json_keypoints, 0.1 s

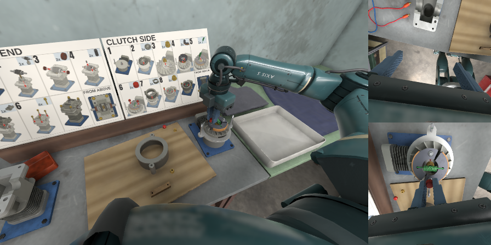R 427 -271 951, 0 0 -100, -97 -26 0, 15. L 299 330 1127, 0 0 -100, 0 -100 0, 110. Base. Camera 105 -30 1310, 66 -27 -70, -37 -93 0
{"right": {"points": [426.7, -271.4, 1070.8, 443.5, -266.6, 950.8, 409.9, -275.7, 950.8]}, "left": {"points": [298.9, 330.2, 1247.4, 299.2, 265.2, 1127.5, 298.9, 395.2, 1127.4]}, "base": [0.0, 0.0, 0.000]}

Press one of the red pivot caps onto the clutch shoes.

{"right": {"points": [426.7, -271.5, 1063.8, 436.4, -268.5, 943.8, 417.1, -273.8, 943.8]}, "left": {"points": [299.0, 330.2, 1247.4, 299.2, 265.1, 1127.5, 299.0, 395.1, 1127.4]}}
